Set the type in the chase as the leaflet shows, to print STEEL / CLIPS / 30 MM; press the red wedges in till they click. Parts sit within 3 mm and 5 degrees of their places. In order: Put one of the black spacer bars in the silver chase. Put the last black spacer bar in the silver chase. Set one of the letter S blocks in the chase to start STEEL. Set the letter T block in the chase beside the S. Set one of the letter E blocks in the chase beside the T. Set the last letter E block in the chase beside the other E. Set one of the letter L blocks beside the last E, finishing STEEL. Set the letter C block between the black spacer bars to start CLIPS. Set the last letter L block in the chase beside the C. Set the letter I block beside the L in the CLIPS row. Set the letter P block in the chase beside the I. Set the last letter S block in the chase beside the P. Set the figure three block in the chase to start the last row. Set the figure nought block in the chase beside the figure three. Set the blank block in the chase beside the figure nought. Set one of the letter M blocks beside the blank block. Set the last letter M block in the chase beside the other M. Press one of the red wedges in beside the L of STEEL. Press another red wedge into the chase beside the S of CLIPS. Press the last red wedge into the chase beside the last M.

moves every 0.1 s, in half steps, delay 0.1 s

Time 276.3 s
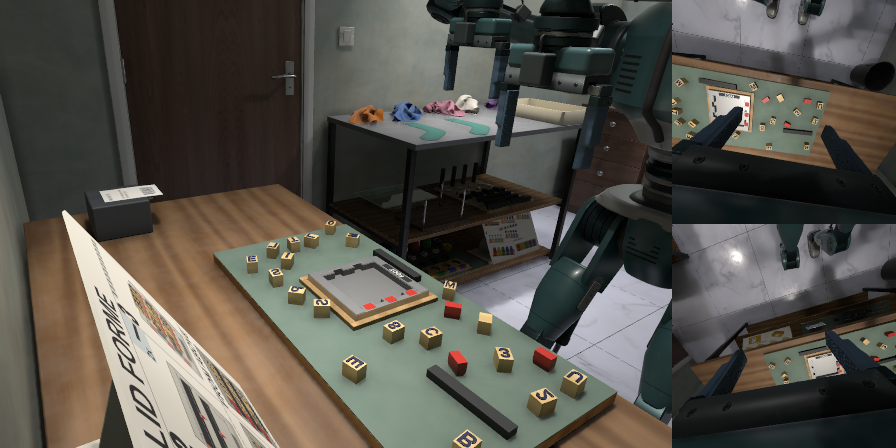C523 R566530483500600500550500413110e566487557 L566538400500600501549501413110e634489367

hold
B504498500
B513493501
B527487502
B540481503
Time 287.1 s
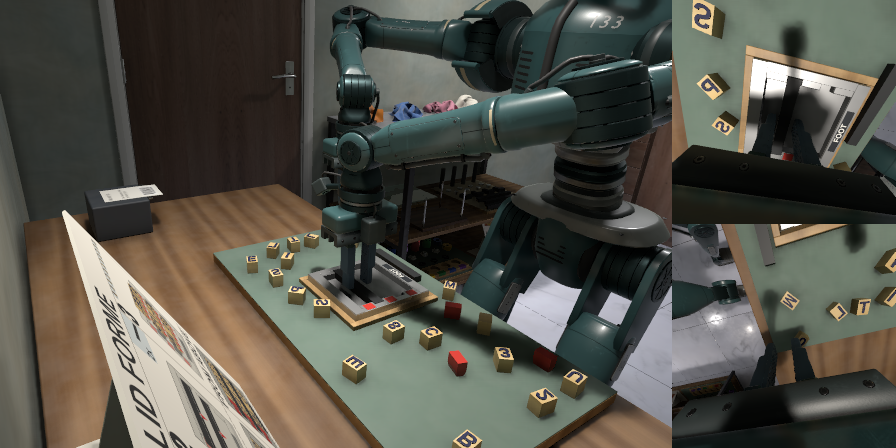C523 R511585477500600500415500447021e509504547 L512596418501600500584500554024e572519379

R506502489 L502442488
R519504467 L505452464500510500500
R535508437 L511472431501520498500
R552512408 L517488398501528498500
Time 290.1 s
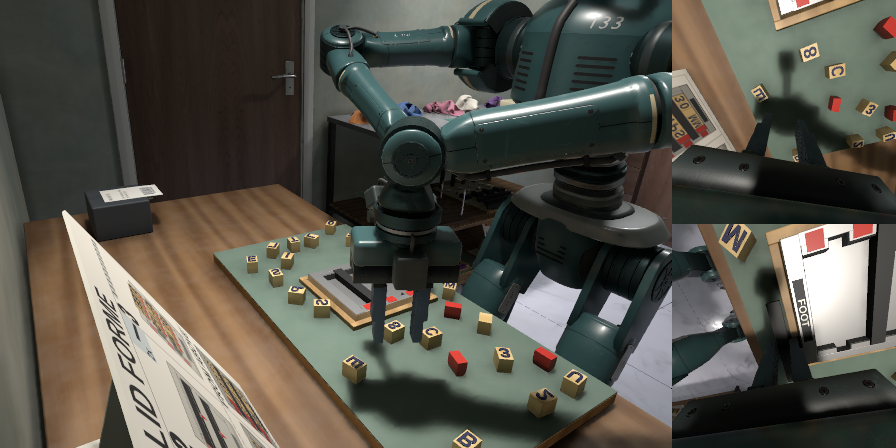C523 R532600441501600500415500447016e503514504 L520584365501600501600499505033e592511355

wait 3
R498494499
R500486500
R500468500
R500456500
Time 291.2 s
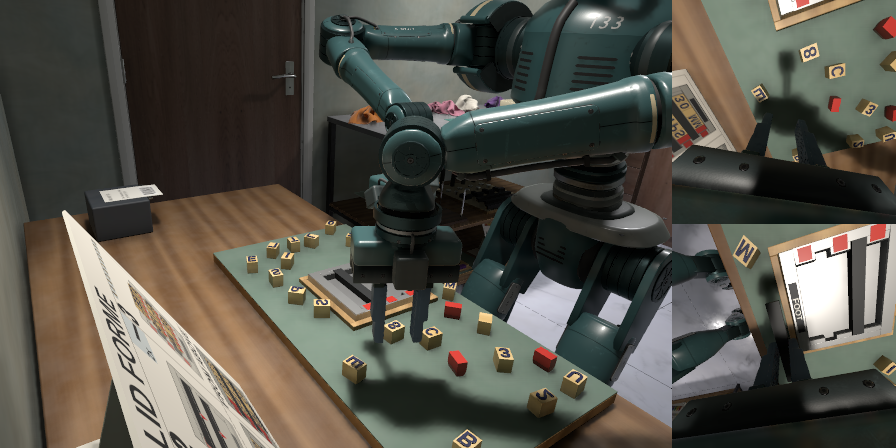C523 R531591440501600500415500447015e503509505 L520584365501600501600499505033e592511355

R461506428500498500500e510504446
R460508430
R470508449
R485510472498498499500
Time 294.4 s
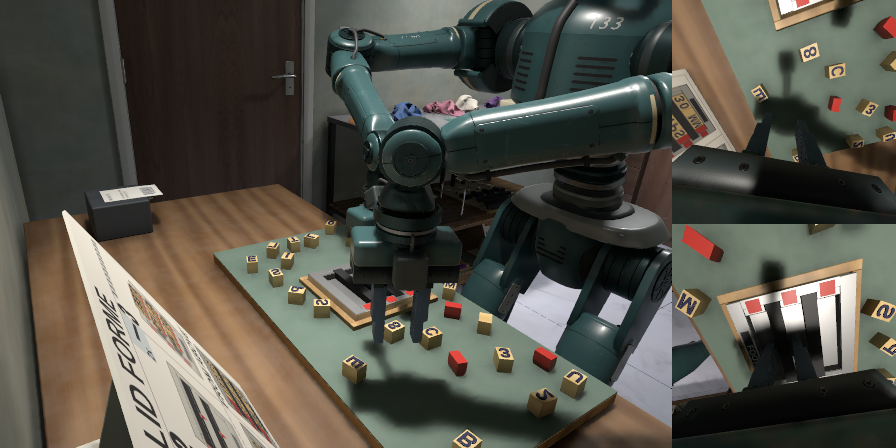C523 R522599423500600501416500445024e507515490 L520584365501600501600499505033e592512355

R500478500 L502500483500520500500
R498462499500502500500 L502500470500542500500
R491458491498506499509 L502500454500560500500
R478466477498516499500 L503500443500574500500
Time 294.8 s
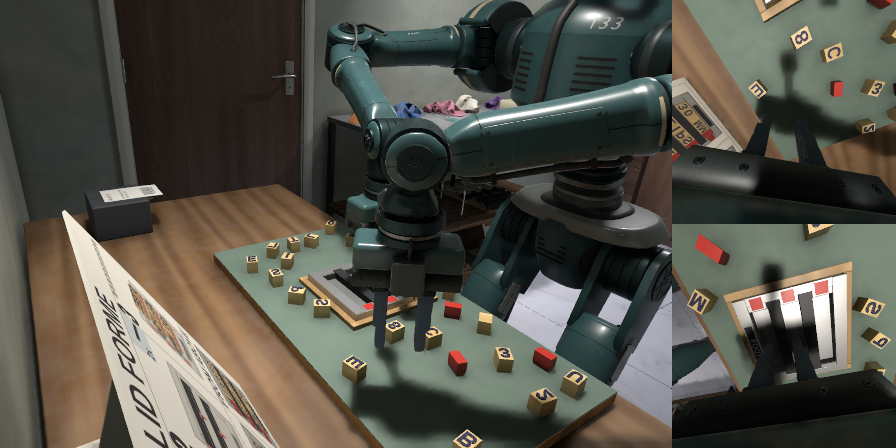C523 R521594422499600500416500446024e506513491 L520584361501600500599499485033e593512355

R454484458500530500500 L504500441500576500500
R433498434500546500500 L505502446501570498500
R422510424500554500500 L503502459501552498500
R422512424500552500500 L501500476500532500500
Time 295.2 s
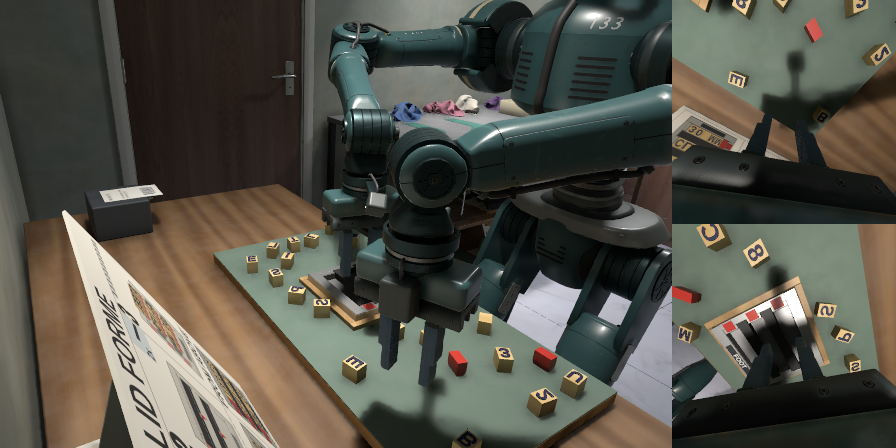C523 R511591412500600500405500469033e508513486 L521584349501600500579500439033e594513354

R438510441500542500500 L501498489500516500500
R463506463499526502500
R482502482499512502500 L500500500
R494502495
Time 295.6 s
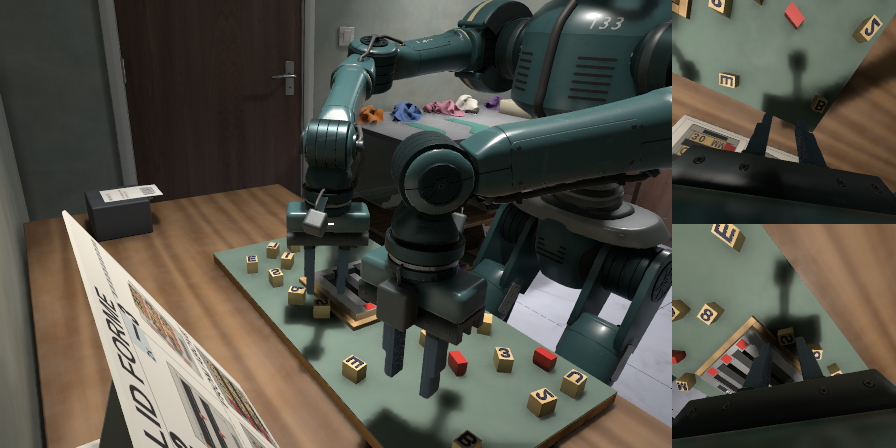C523 R500593401500600501400500494033e516518472 L521584347501600500572500431033e594514354

hold
hold
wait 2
R498506499
R497512496
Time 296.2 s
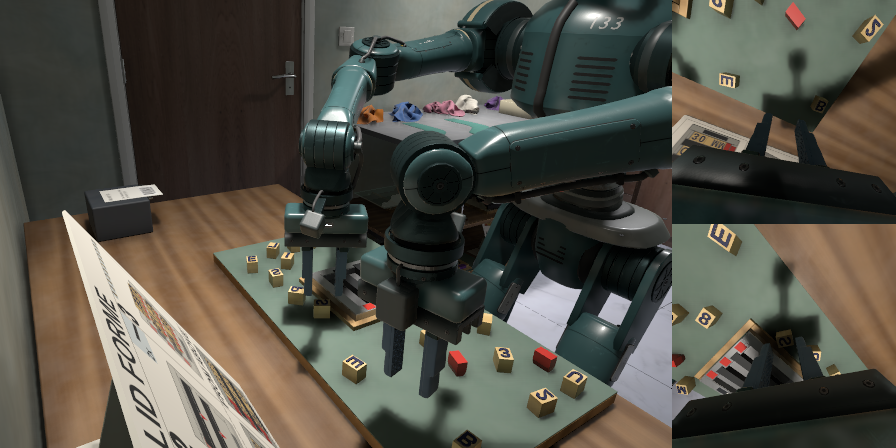C523 R500593401500600501400500494033e517518471 L521584347501600500572500431033e594514354

R499520497
R499522497
R501522498
R501516498
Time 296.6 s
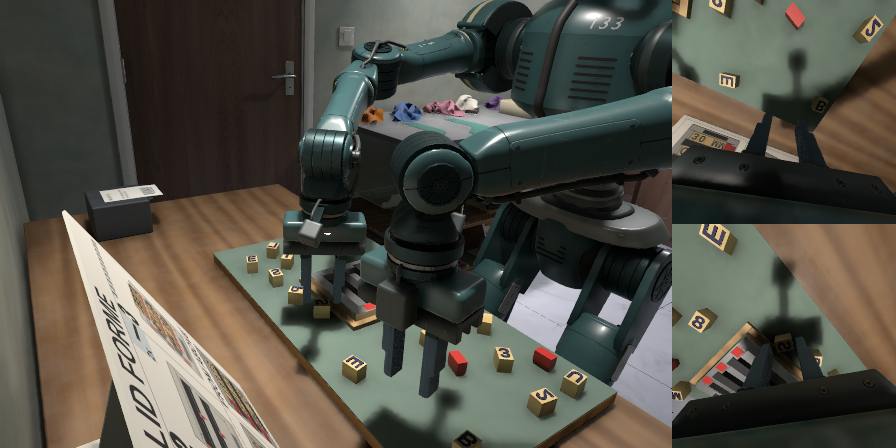C523 R499596400500600501400500494033e518521470 L521584347501600500572500431033e594514354

R500508500
hold
R499502502
R500502500500500500481
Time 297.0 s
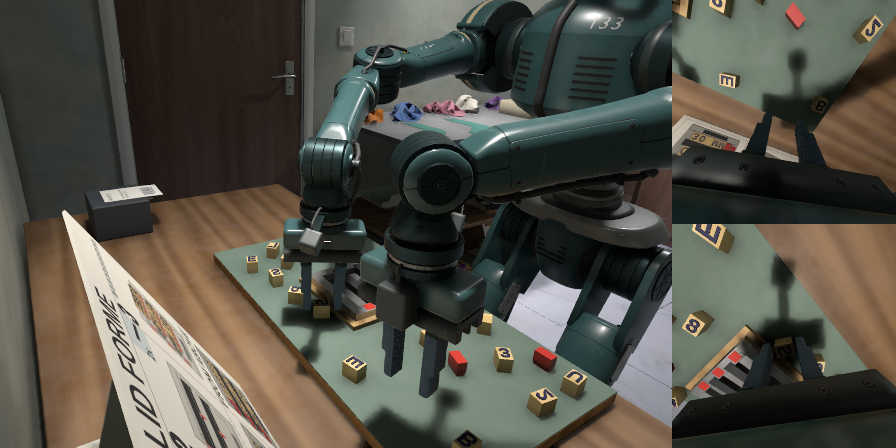C523 R500598400500600500400500494033e519522470 L521584347501600500572500431033e594514354

hold
hold
R500500500
hold
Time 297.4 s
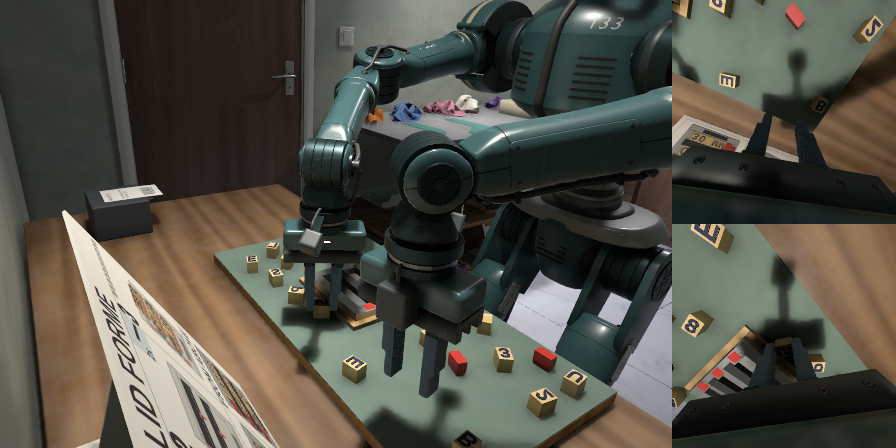C523 R499599400500600500400500494023e519522470 L521584347501600500572500431033e594514354

hold
R500494500
R500486500
R500468500
R501454503
R502452513500492500500
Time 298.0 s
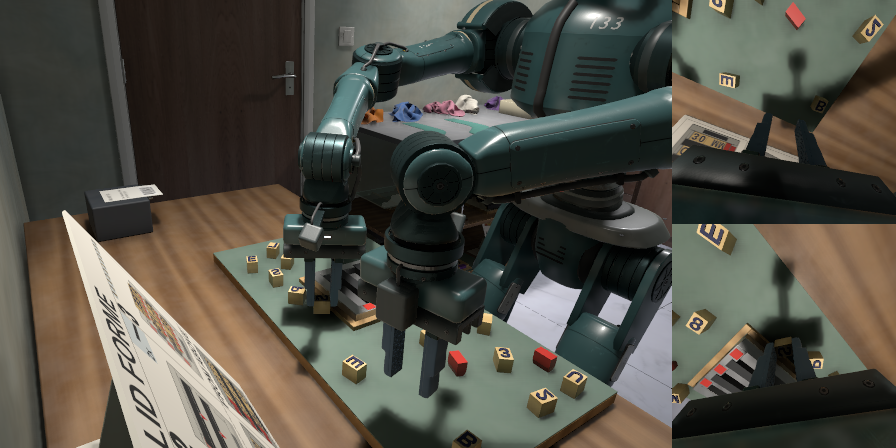C523 R499596400500600501400500494023e518520470 L521584347501600500572500431033e594514354

R506462528500480500500
R508480554500464500500
R513494574501450498500
R516506583501444498500
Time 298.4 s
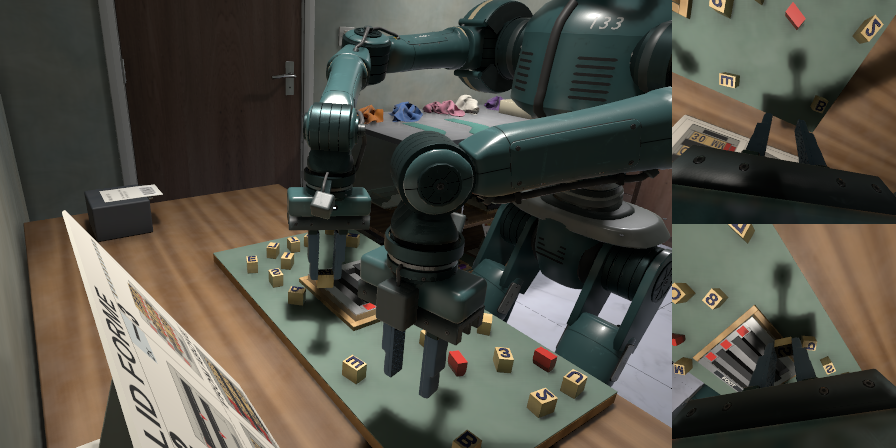C523 R501588406499600500402499481023e512514478 L521584347501600500572500431033e594514354

R515510575501448498500e471488573
R511512553501464498500e483490545
R505510530501480498500e492494523
R502506510e497504510
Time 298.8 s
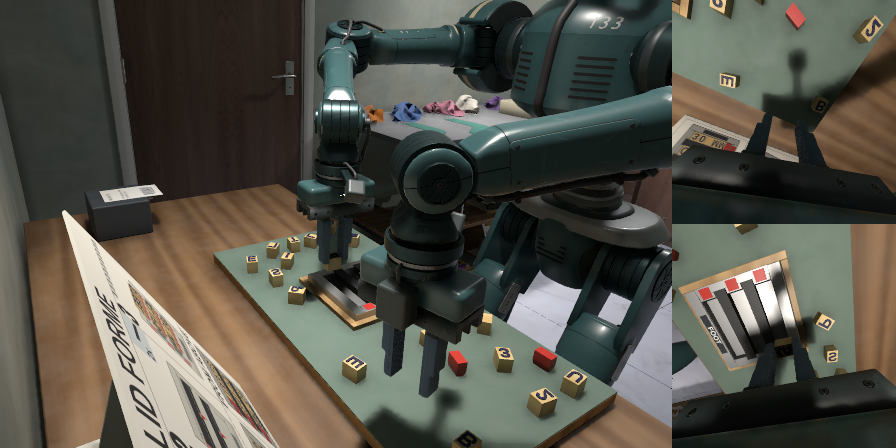C523 R503589421500600500414500449023e506512493 L521584347501600500572500431033e594514354

R500504504e499502502
R500502500e500504500
Re501496498
hold
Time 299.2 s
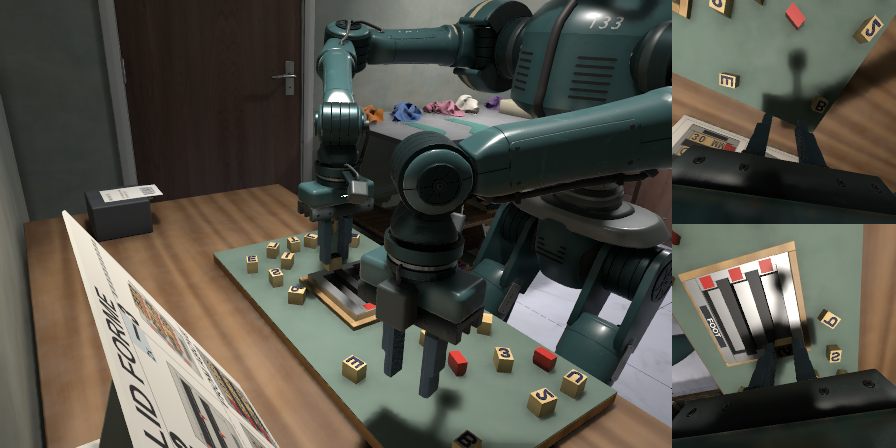C523 R503590422500600500416500446023e505512494 L521584347501600500572500431033e594514354

hold
hold
hold
hold
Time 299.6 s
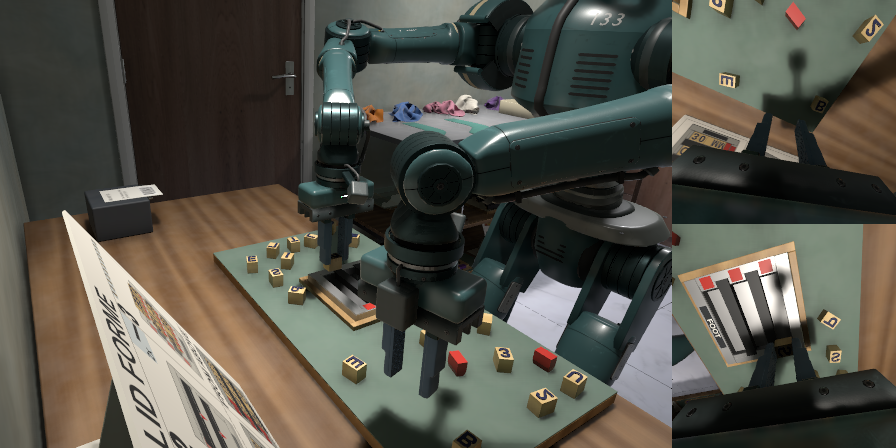C523 R504590422500600500416500446023e506512494 L521584347501600500572500431033e594513354

R500506500
R502512501
R502518501
R500518500
R500516500
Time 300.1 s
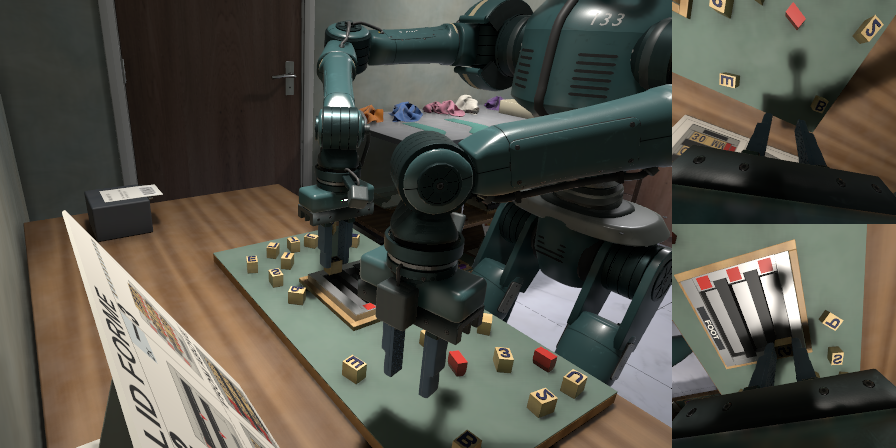C523 R504592422500600500416500446023e506513494 L521584347501600500572500431033e594513354

R500514500
R499512502
R499512502
R499510502
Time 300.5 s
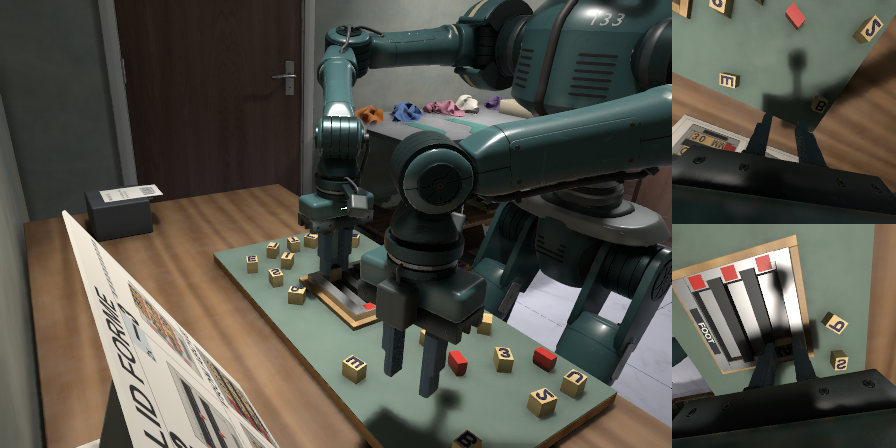C523 R504595423500600500416500446023e506514493 L521584347501600500572500431033e594513354

R499510502
R499508502
hold
R499504502
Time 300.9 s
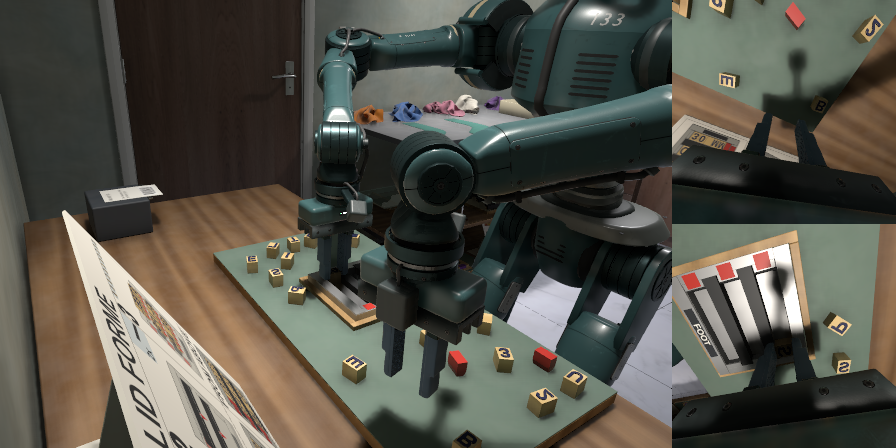C523 R504597423500600500416500446023e506515493 L521584347501600500572500431033e594513354

hold
hold
R499504502502500501510
R499504502502500501509
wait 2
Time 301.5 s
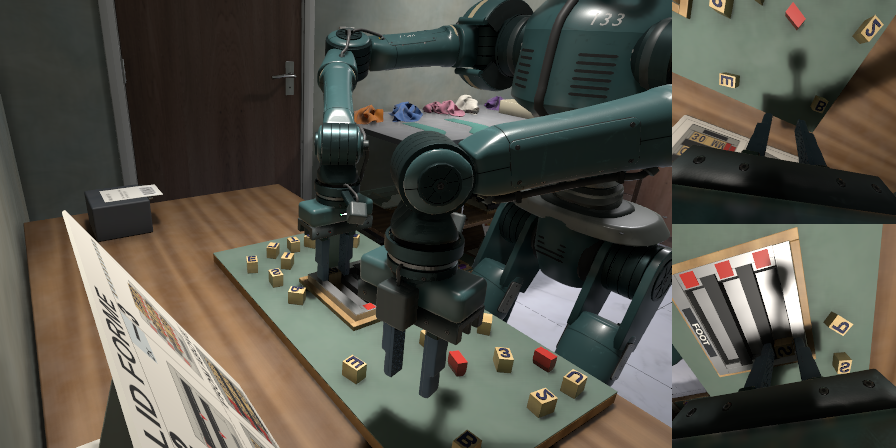C523 R503598423500600501416501446032e506516493 L521584347501600500572500431033e594513354

R501496498
R501490498
R500478500
R499464502500498500500
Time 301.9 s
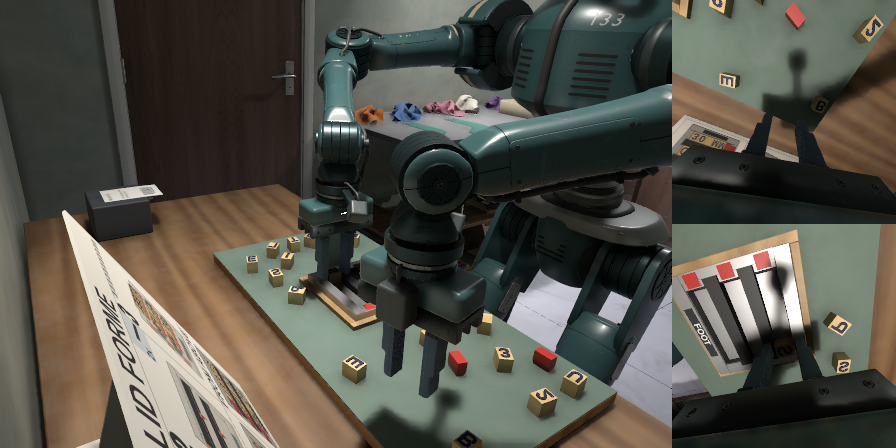C523 R504596423500600501416500446032e506515493 L521584347501600500572500431033e594513354

R494464511500488500500
R486478522500472500500
R477492540500450500500
R468498558500430500500
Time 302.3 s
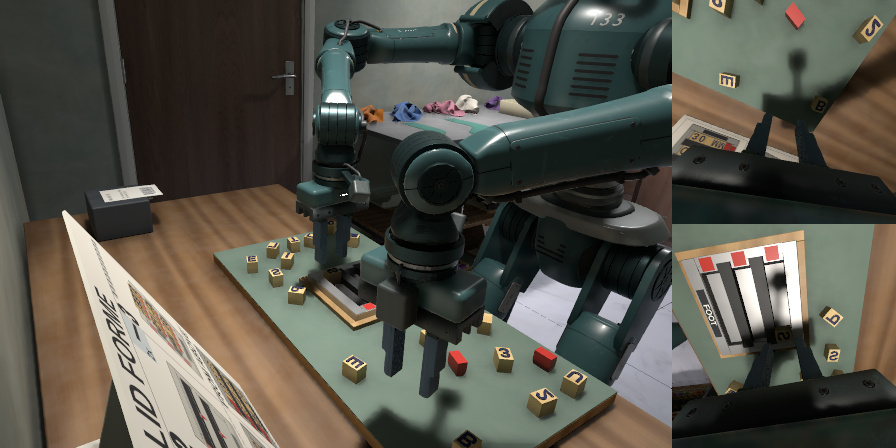C523 R502591426500600500424500435032e505512496 L521584347501600500572500431033e594513354

R461500570500416500500
R459502574501412498500
R459504575503410499500
R460506574502408501500
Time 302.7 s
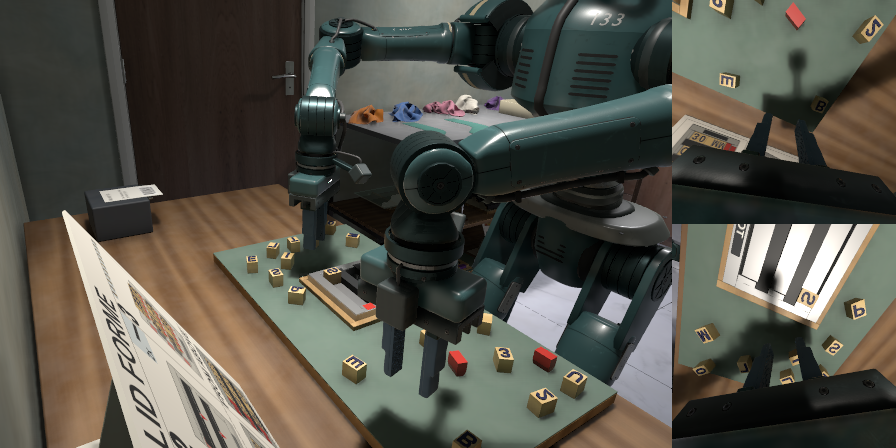C523 R494591440500600500474500404032e503511509 L521584347501600500572500431033e594513354

R463508571500414500500
R468510562501424498500
R475510548503440499500
R483506527502464501500
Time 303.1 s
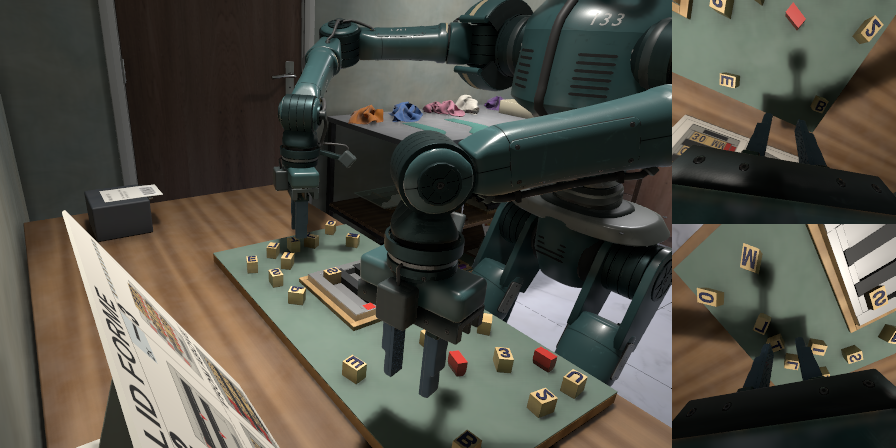C523 R486592454500600500531500405032e503511522 L521584347501600500572500431033e594513354

R494502512500484500500
R498500504500494500500
hold
hold
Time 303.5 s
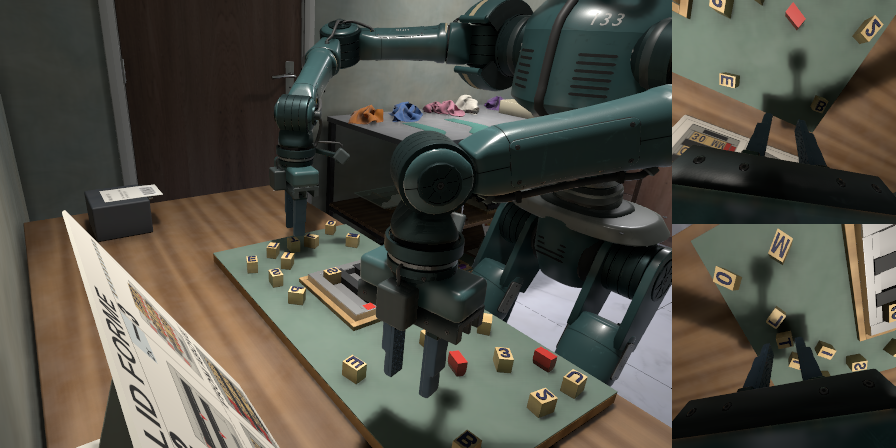C523 R485593456500600500542500409032e503512525 L521584347501600500572500431033e594513354

hold
hold
R500506500
R500512500
R500520500
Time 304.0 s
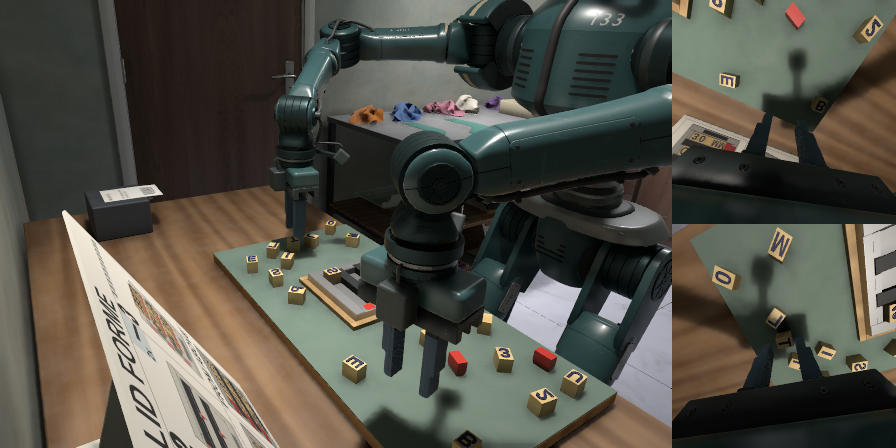C523 R485594456500600500542500409032e503512525 L521584347501600500572500431033e594513354

R501522498500502500500
R501520498
R500516500
hold
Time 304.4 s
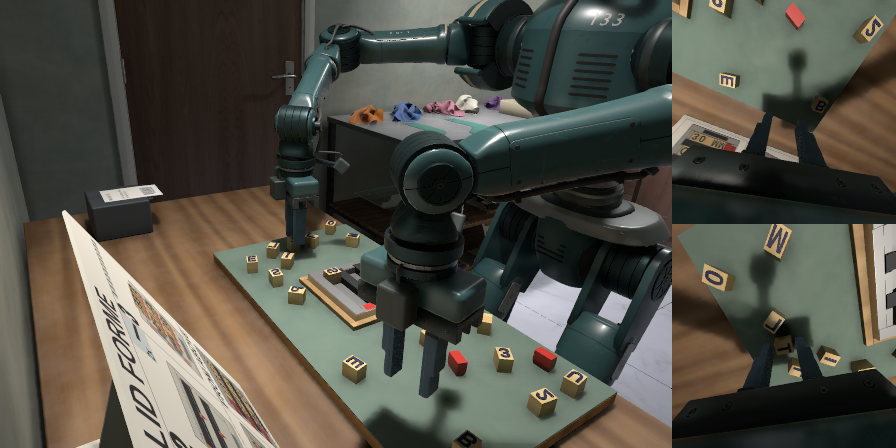C523 R485598456500600500541500409032e503514523 L521584347501600500572500431033e594513354

R500504500
hold
R500500500500500500482
R500500500
hold
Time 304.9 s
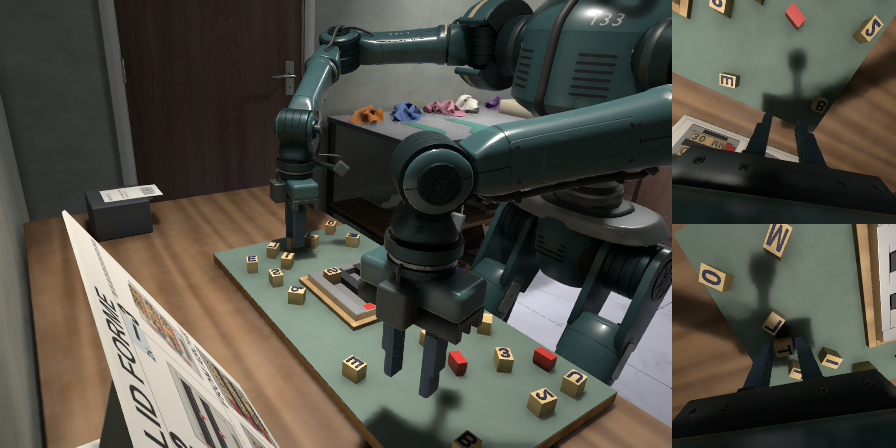C523 R485598456500600500541500409030e503514523 L521584347501600500572500431033e594513354

hold
hold
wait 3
R500494500
R500486500
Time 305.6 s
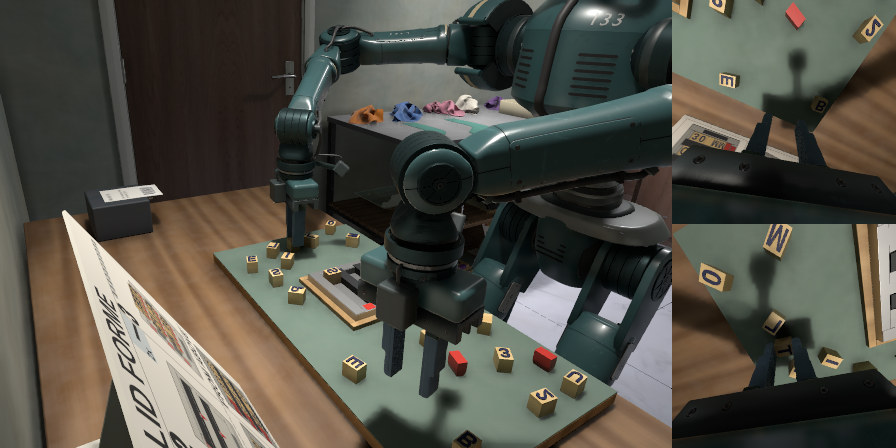C523 R485598456500600500541500409023e503514523 L521584347501600500572500431033e594513354

R500468500
R501456498500502500500
R506456488500512500500
R516466474500528500500e497480485
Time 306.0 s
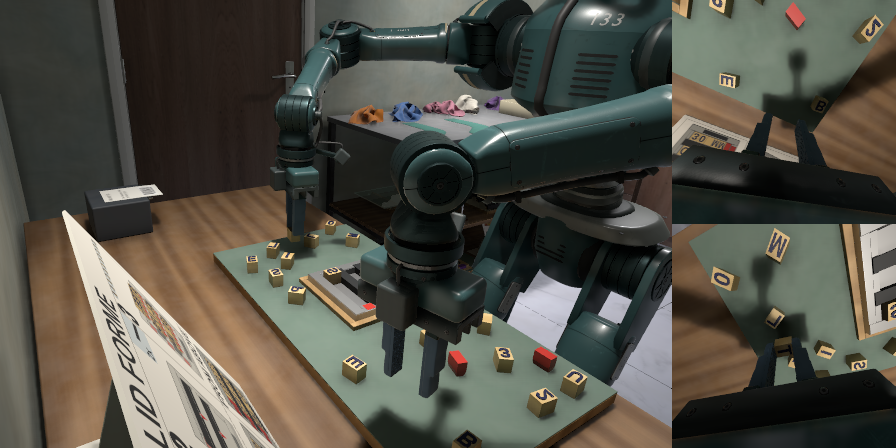C523 R485592456500600500540500408023e503512525 L521584347501600500572500431033e594513354

R528480451500552500500e496486460
R538492432500572500500e497494440
R543498417500588500500e499500428
R547502414498594499500e504504423
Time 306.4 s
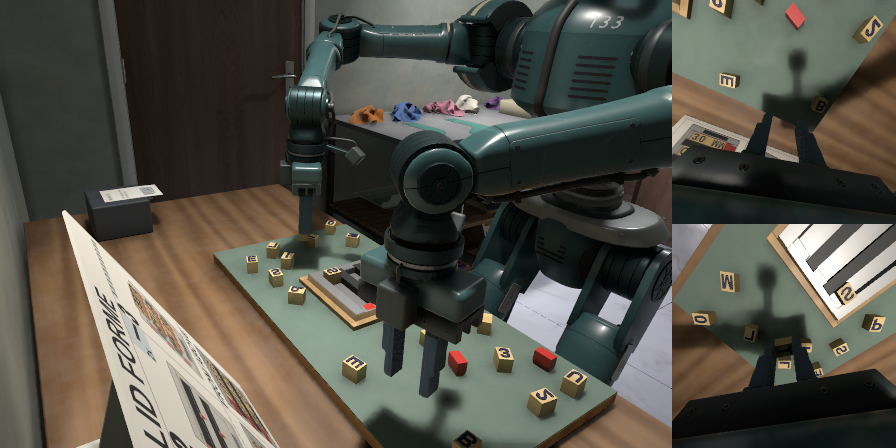C523 R491588445500600501501501400023e502509517 L521584347501600500572500431033e594514354

R551502411497598501500
R550502413497596501500
R544504419500586500500
R537508433498574499500
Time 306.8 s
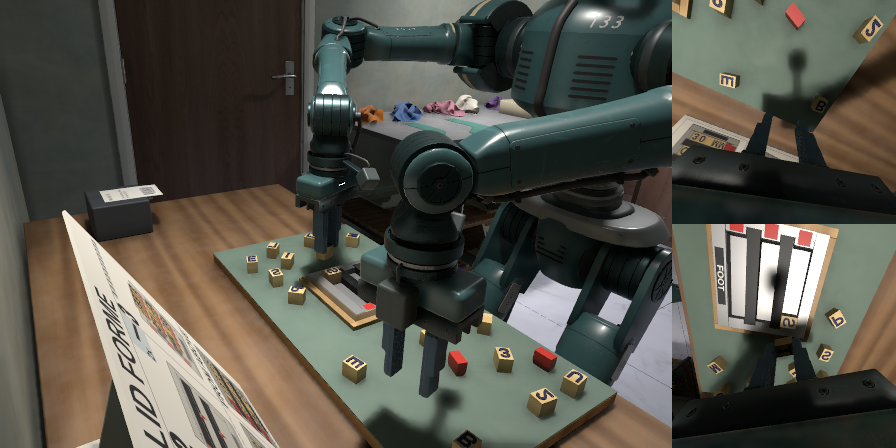C523 R501588427500600500437500422023e504510501 L521584347501600500572500431033e594513354

R525510457497550501500
R512510477499526502500
R503506490500510500500
R502504496
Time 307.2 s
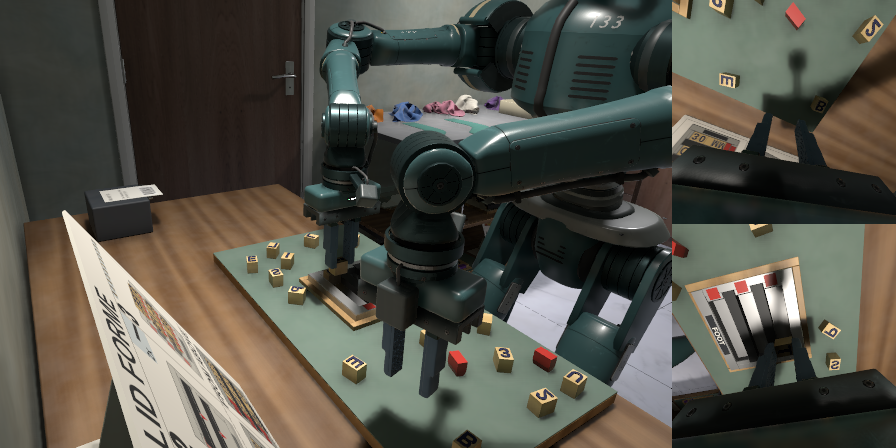C523 R506590419500600500417500445023e506512491 L521584347501600500572500431033e594514354

hold
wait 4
R499502502
R499506502
R500512500
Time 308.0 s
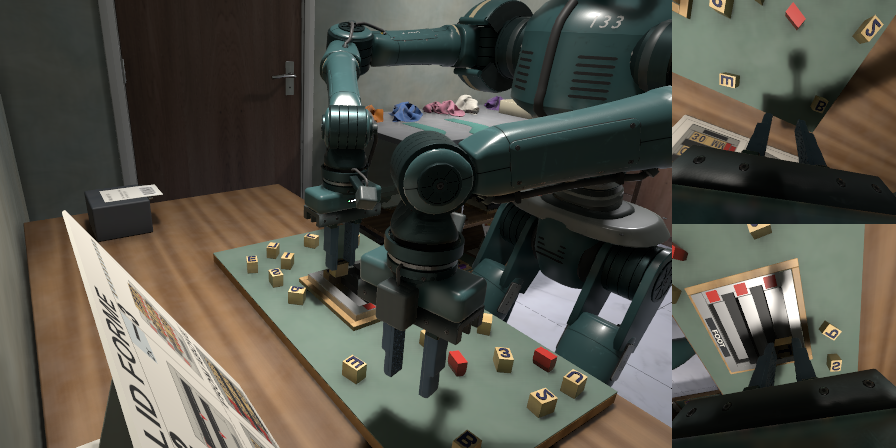C523 R506591419500600500416500445023e507513490 L521584347501600500572500431033e594514354

R500516500
R500516500
R499514502
R499512502
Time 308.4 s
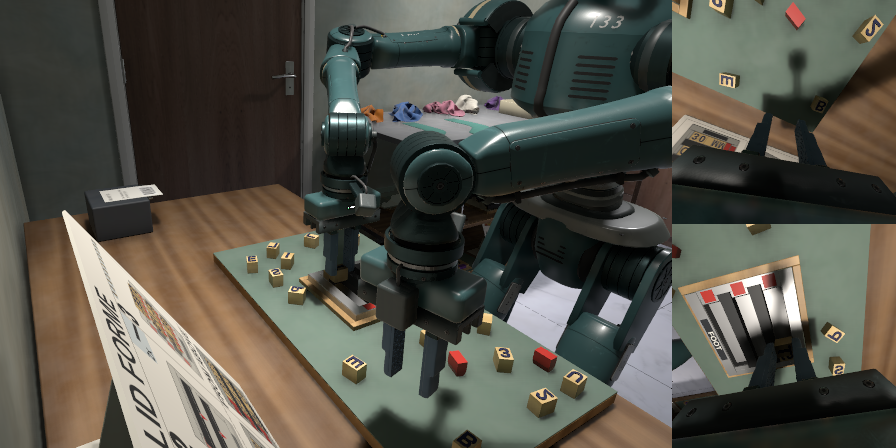C523 R506594419500600500416500445023e507514490 L521584347501600500572500431033e594514354

R499512502
R499510502
R499510502
R499508502
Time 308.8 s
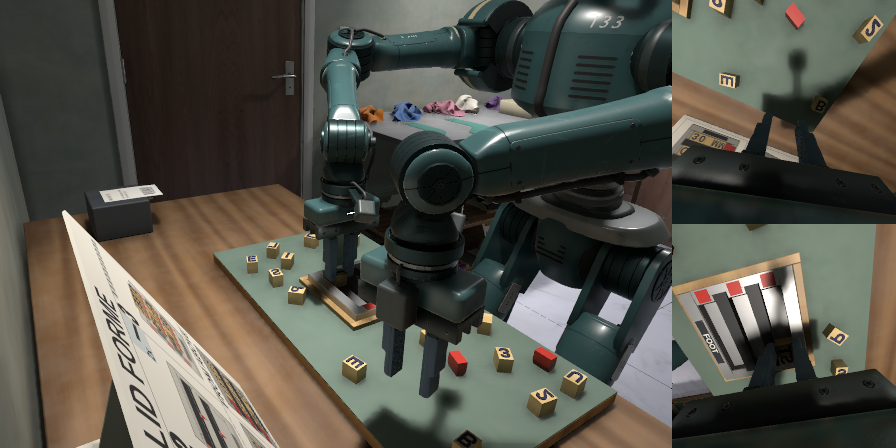C523 R506596419500600500416500445023e507515490 L521584347501600500572500431033e594514354

R499506502
hold
hold
hold
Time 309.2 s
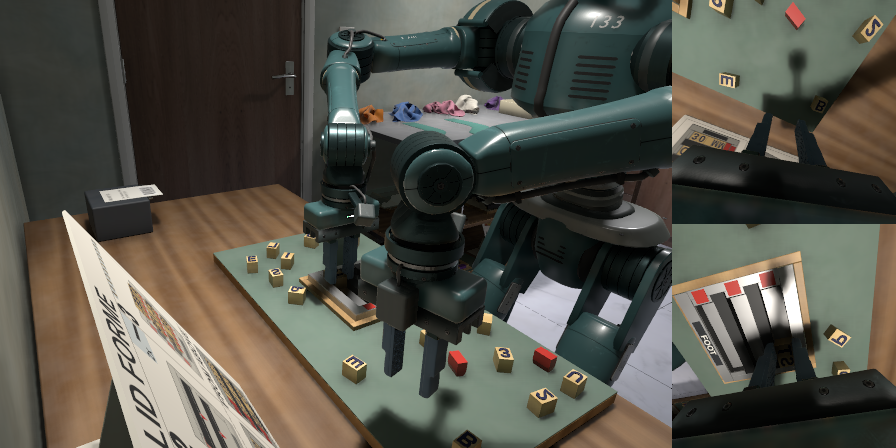C523 R506597419500600500416500445023e507516490 L521584347501600500572500431033e594514354

R499502502500500500510
R499500502500500500509
hold
R501498498
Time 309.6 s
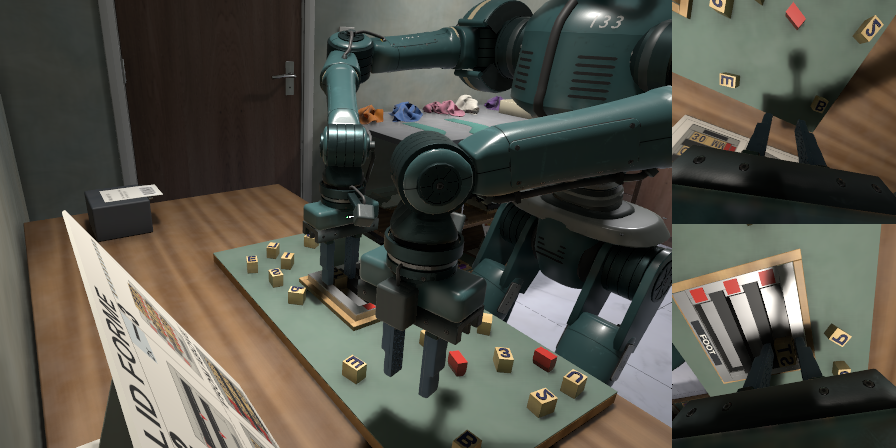C523 R506597419500600500416500445032e507516490 L521584347501600500572500431033e594514354

R501496498 L496502503
R498492499 L492504512
R500478500 L481510533
R500460500 L465520558
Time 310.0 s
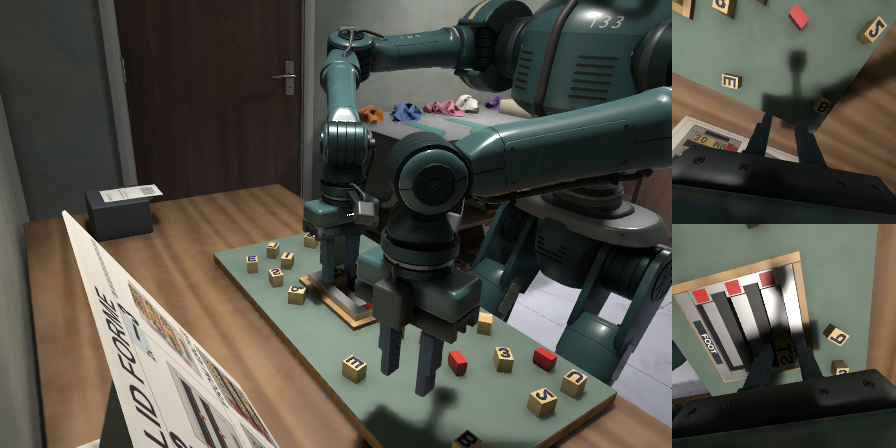C523 R506596419500600500416500445032e507516490 L520584349501600500572500431033e593514354

R494450503500496500500 L452528579
R483452511500488500500 L449530584
R461464527501470498500 L457524570499500502500
R433480546503450499500 L474516545
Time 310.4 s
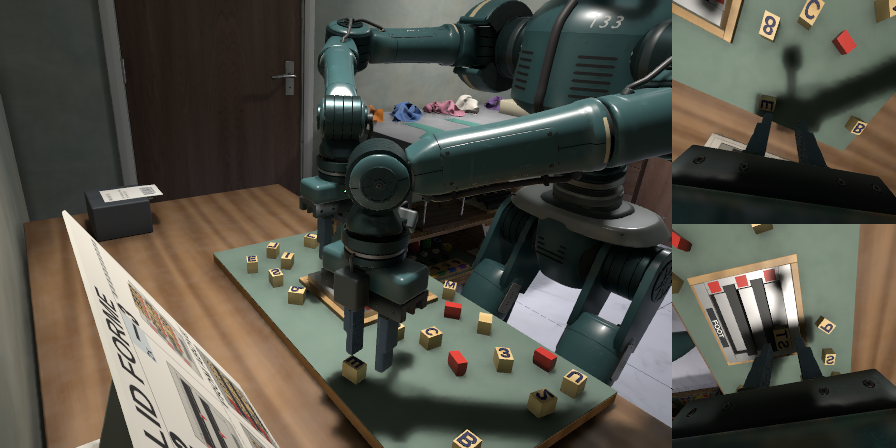C523 R503586421500600500420500440032e506511493 L511590364501600500572499431033e585517362

R409494563500434500500 L487506520
R395500572500422500500
R388500577500416500500
R387502579500414500500
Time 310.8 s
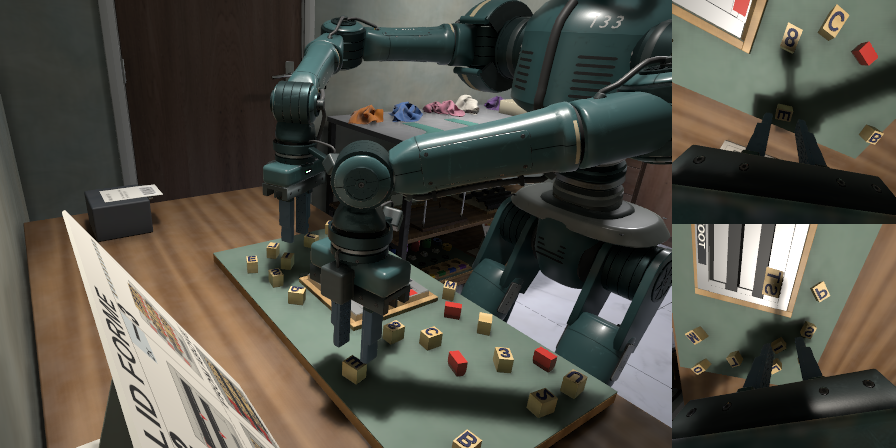C523 R484585434500600500458500409032e503511503 L508591369500600500572500431033e581518366

R392500574500418500500 L500500500
R405500566502428501500
R429500549502444501500
R457500530502466501500
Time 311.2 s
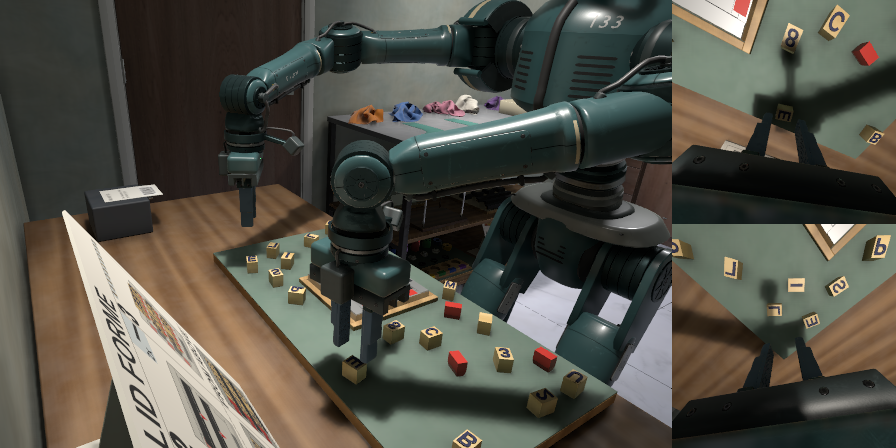C523 R463585448500600500510500401032e503513509 L508591369500600500572500431033e581518366

R480500512500484500500
hold
hold
R500500500
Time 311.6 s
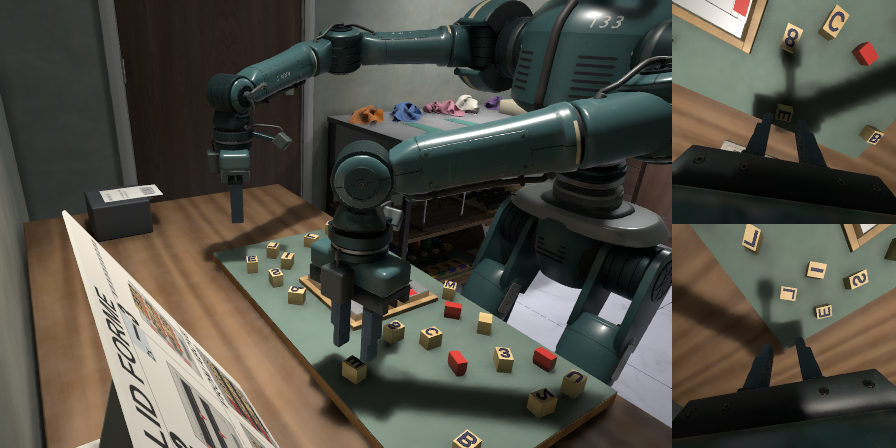C523 R459585451501600500521500402032e503514509 L508591369500600500572500431033e581518366

hold
L500504500
L500510500
L500518500
L500524500
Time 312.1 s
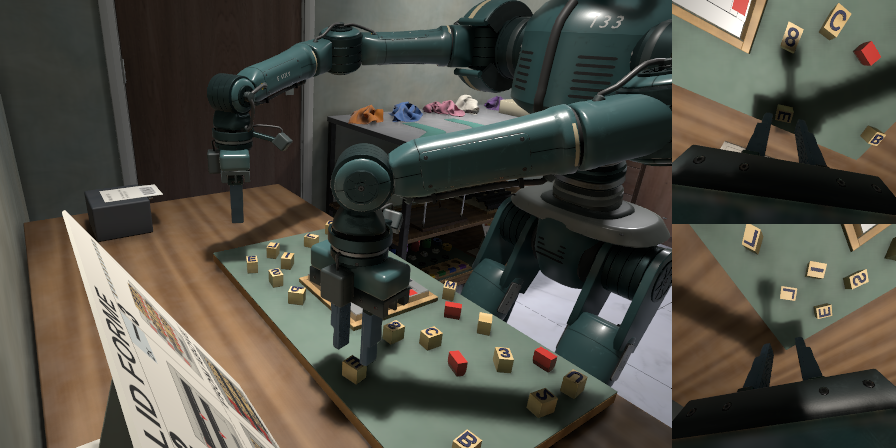C523 R459585451500600500521500402032e503513509 L508593369500600500572500431033e581519366

L500524500
L500518500
L500512500
hold
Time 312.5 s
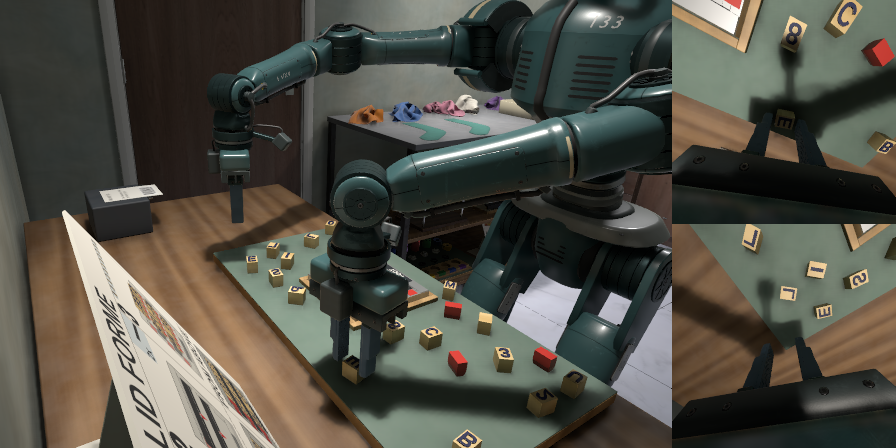C523 R459585451500600500521500402032e503513509 L508597369500600500572500431033e581521367

L500502500
L500502500500500500481
hold
L500500500
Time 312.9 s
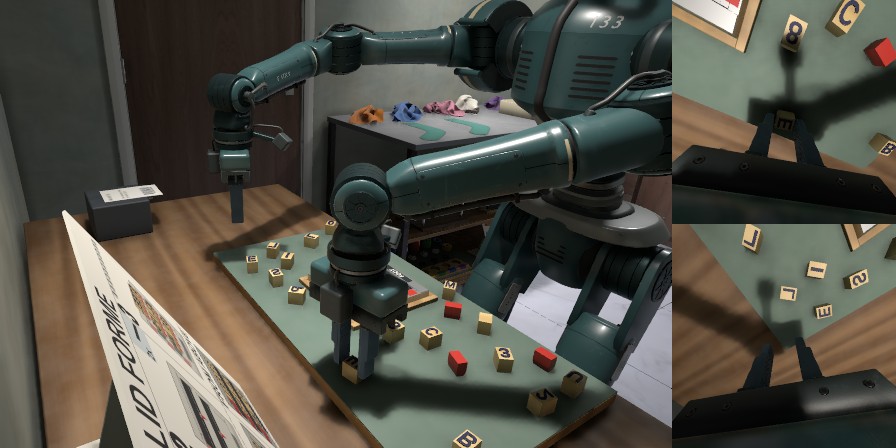C523 R459585451500600500521500402032e503513509 L508598369500600500572500431024e580522368

hold
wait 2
L500494500
L500486500
L500468500
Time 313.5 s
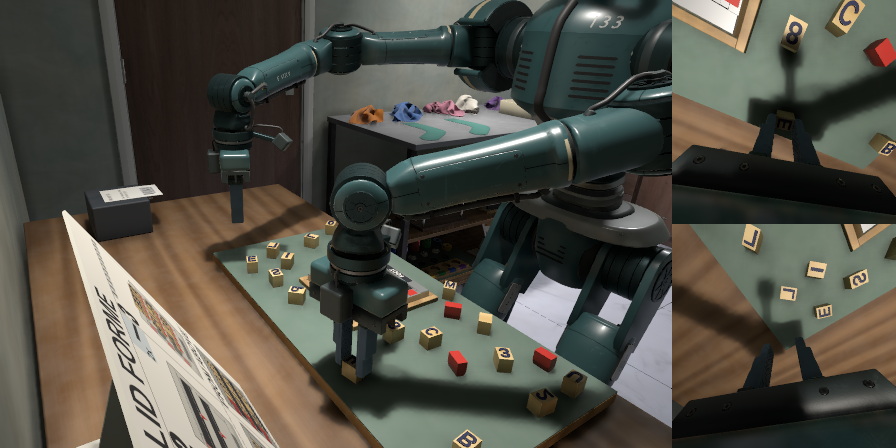C523 R459585451501600500521500402032e503513509 L508597369500600500572500431023e581522367

L499454502
L498452512500490500500
L500464531500476500500
L498480560500452500500
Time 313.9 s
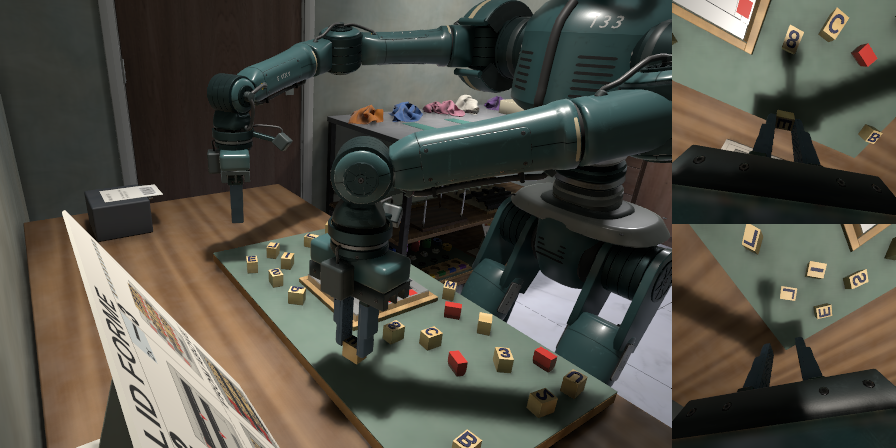C523 R459585451500600500521500402032e503513509 L508589370500600500574500432023e581517366

L497492584500430500500
L496498604500416500500e475488526
L496500611500412500500
L497502614500408500500
